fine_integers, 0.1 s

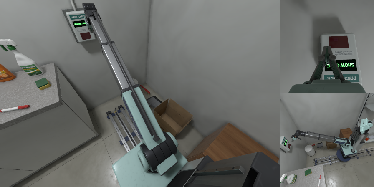R 1057 -96 1106, 74 -1 -67, 2 100 0, 0. Base. Camera 19 124 1350, 54 -39 -74, -59 -81 0
105662,-9633,110636,235,23081,-38,0,0,0,0

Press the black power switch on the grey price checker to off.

108367,-9996,109836,253,23056,-58,0,-17,-2,0
